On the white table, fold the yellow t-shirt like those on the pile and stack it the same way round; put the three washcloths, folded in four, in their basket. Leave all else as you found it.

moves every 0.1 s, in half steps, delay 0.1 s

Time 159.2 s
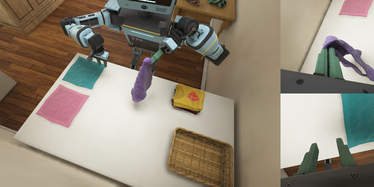C562 R437698416500600500406500534037e380657466 L514624365433558455503563577003e612638397

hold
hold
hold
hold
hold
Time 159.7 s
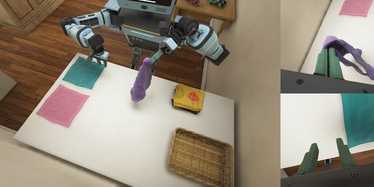C562 R437698416500600500406500534037e380657466 L514624365433558455503563577003e612638397

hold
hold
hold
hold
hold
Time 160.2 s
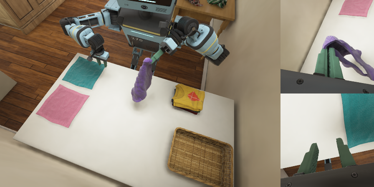C562 R437698416500600500406500534037e380657466 L514624365433558455503563577003e612638397

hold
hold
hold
R502500500
R510500496494498501500 L497502494502498498500
R519502491486496502500 L496506488501494496500
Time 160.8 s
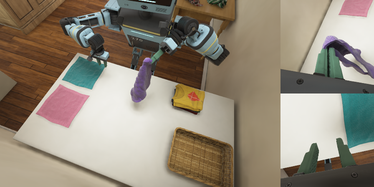C562 R437698416500600499406500534037e380657466 L514624365433559455503563577003e612638397

R524502488482496503500 L494508487501492494500
R528502487480496503500 L494508487503492493500
R530502487480494501500 L494508485503492493500
R530502487480494501500 L494508485503492491500
R532500485478494503500 L493510483503492491500
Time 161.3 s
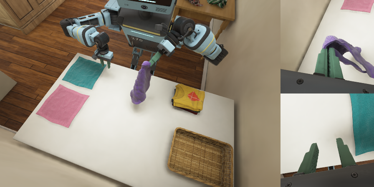C562 R443698413498599484405503530037e382657464 L513626361439563452502562579003e609636395

R534500484476494504500 L491510483503490491500
R536500484474494502500 L491512483503490491500
R536500484474494502503 L491510481503490491500
R536500484474494504500 L491512481505490491500
R538500482474492504500 L491510481505490491500
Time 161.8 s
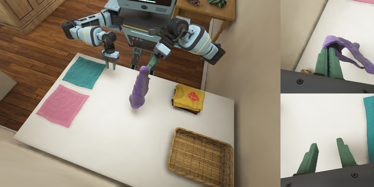C562 R453698409497593462403506523040e385658459 L511629357449569449500559580003e602634394

R540500482472492502500e519500477 L493510479502490489500
R542500483472494502500 L491510481502490489500
R540498483472494504500 L491512481503488491500
R540498483472492504500 L491512479503488491500
R542498483472492502500 L491512481505490491500
